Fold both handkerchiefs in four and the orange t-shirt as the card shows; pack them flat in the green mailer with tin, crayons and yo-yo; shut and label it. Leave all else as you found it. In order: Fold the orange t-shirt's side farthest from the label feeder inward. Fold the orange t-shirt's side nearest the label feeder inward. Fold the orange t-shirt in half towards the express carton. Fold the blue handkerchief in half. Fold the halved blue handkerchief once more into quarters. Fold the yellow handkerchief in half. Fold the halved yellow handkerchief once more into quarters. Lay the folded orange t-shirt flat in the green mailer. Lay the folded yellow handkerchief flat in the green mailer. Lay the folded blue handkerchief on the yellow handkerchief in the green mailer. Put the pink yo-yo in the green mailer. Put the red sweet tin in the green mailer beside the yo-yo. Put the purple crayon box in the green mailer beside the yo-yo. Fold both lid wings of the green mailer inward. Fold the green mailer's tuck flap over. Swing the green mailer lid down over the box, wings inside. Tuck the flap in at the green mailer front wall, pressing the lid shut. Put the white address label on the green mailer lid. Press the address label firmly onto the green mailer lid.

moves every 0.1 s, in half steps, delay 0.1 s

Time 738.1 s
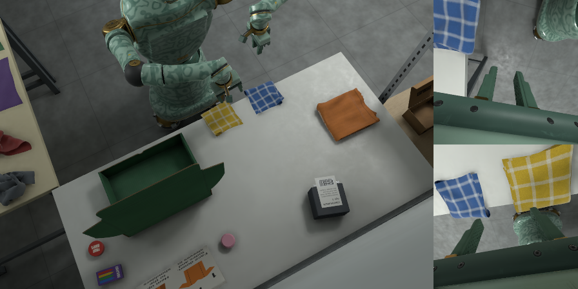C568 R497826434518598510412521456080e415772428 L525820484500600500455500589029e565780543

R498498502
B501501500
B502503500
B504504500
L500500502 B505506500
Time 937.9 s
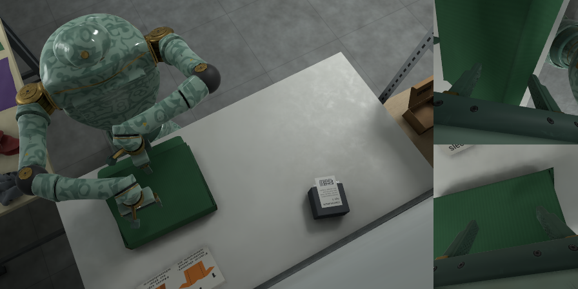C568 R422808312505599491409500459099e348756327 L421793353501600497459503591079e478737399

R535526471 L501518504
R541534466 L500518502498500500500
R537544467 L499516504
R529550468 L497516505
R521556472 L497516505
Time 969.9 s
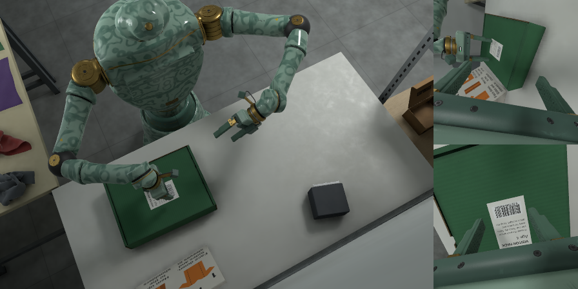C568 R435820337519598509541500409077e355779348 L489798375424554465549584523110e556761463

R440448493
R435450492500498500506
R431450492
R427450491500500500506
R427452491
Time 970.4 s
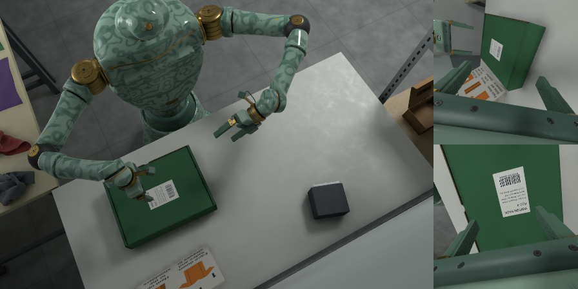C568 R418806335519598509542501409097e342770352 L489798375424554465549584523110e556761463

R428456493500500502504
R430462493
R431468492500500502503
R444476494
R460484495
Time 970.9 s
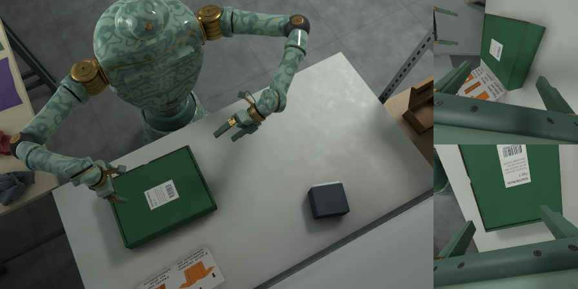C568 R399795332518598509542501409110e329765359 L489798375424554465549584523110e556761463

R479492498
hold
hold
hold
R515504493500500500492
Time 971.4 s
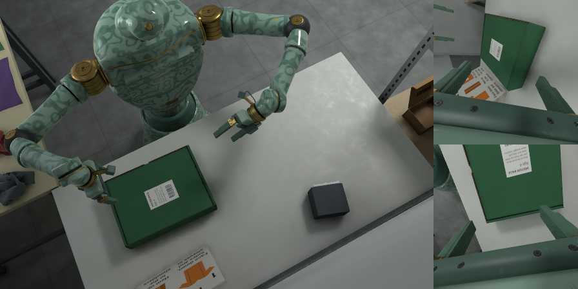C568 R393792332518598509542501409110e326765361 L489798375424554465549584523110e556761463

R533510482500500500475
R554516472
R567522465500500500482
R570528463
R570530463500500498485
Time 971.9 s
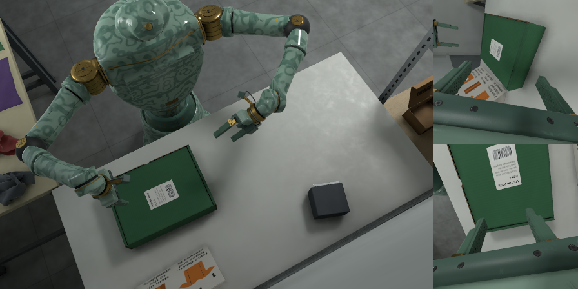C568 R406797325518598510542502409067e336766355 L489798375424554465549584523110e556761463

R566530463
R563530466498502500484
R563532464
R565534464498500498487
R565536464
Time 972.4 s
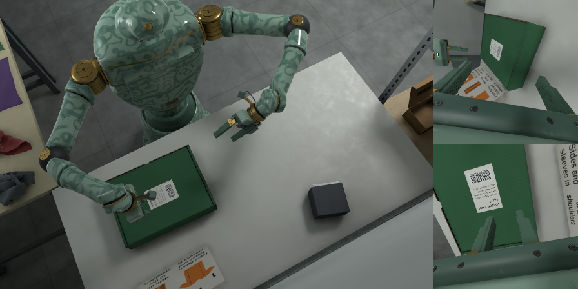C568 R424806315518598510541502409023e354770347 L489798375424554465549584523110e556761463

R564538462498500498477
R562542462
R559544465
R550554471
R542564476
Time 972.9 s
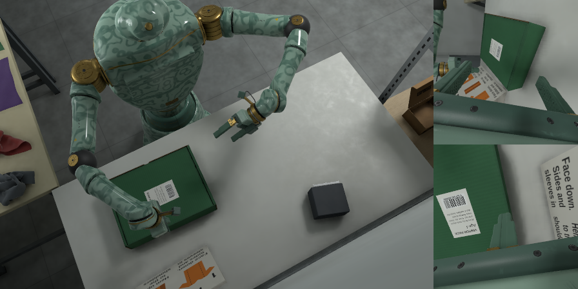C568 R441818305518598510542502409000e375775346 L489798375424554465549584523110e556761463

R527570483498500500500
R515570491
R505560495
R500544498
R498522500
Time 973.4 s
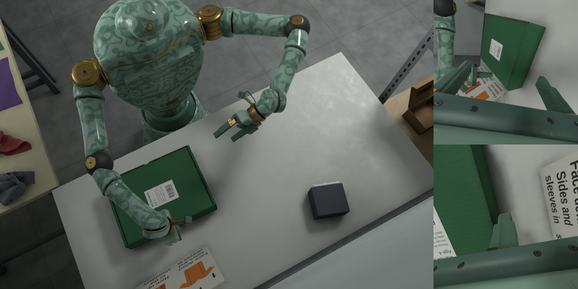C568 R446835301518598510542502409000e386783348 L489798375424554465549584523110e556761463

R500506502
hold
hold
R497498505
R494500511
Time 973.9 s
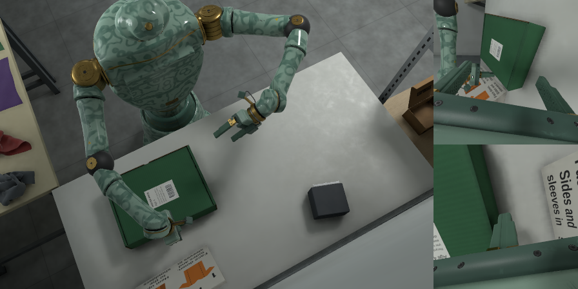C568 R446837301518598509542501409000e386784348 L489798375424554465549584523110e556761463

R491500516
R491498518
R489498520
R490500522
R488500525
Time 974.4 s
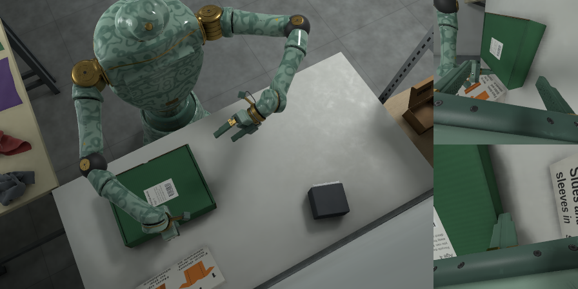C568 R444837306518598509541501409000e380786347 L489798375424554465549584523110e556761463

R488500525
R488500525
R490500522
R490500522
R490500522
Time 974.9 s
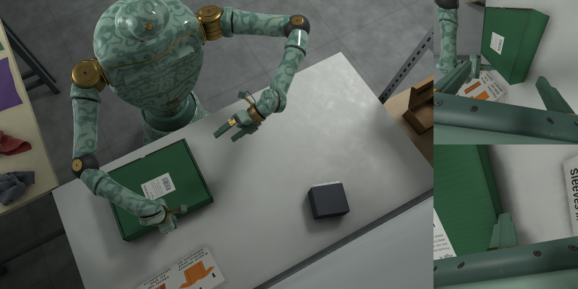C568 R441837312518598509541501409000e372787347 L489798375424554465549584523110e556761463

R491500518
R494498513
R497498507
hold
hold
hold
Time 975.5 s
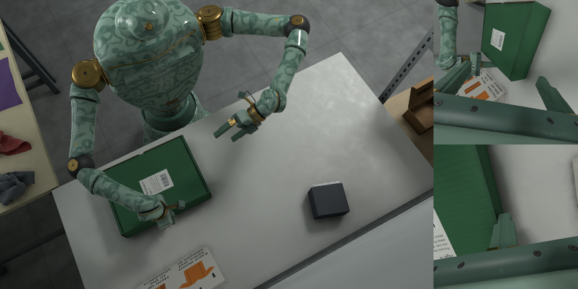C568 R439837315518598509542501409000e369788348 L489798375424554465549584523110e556761463

hold
R503484495
R504468489
R498448490
R489434494500500500515
R477430496
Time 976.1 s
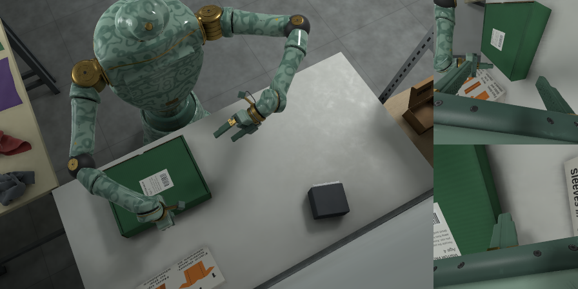C568 R440831313518598510542501409000e370784347 L489798375424554465549584523110e556761463

R469436498500500500533
R459442499
R450446503500500500519
R440450507
R437454510502500500514
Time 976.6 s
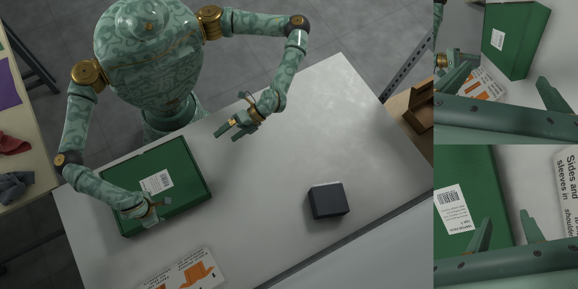C568 R430814313518598509542501409052e362775346 L489798375424554465549584523110e556761463

R437458510
R437464510500500500510
R437466510
R435468510500500502510
R435468510
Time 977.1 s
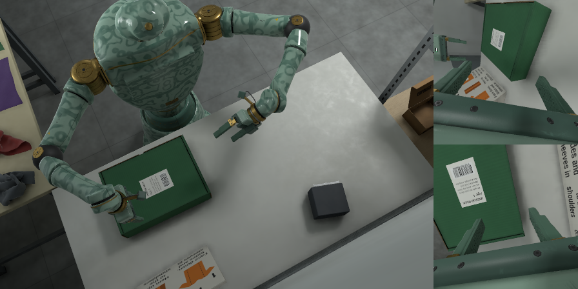C568 R413803315519598509541500409076e347770350 L489798375424554465549584523110e556761463

R433472510502500500510
R431474513
R429476513500500500509
R432478515
R435482514500500502505
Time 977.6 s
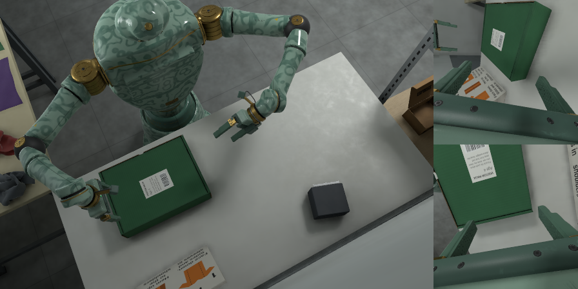C568 R395795318519598509541500409105e333766356 L489798375424554465549584523110e556761463

R447488512
R463494509
R481498506
hold
R500498500
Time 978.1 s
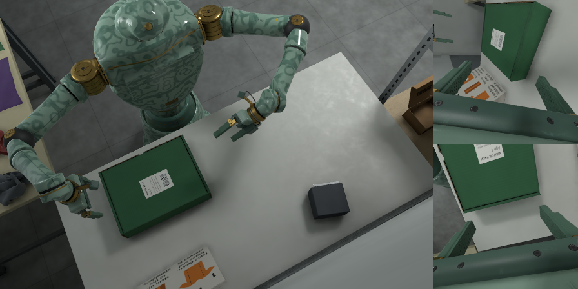C568 R382793320519598509541501409110e324765362 L489798375424554465549584523110e556761463

hold
hold
hold
hold
hold
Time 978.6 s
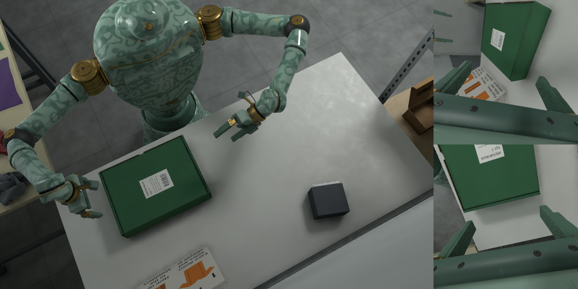C568 R382792320518598509541501409110e325765362 L489798375424554465549584523110e556761463

hold
hold
hold
hold
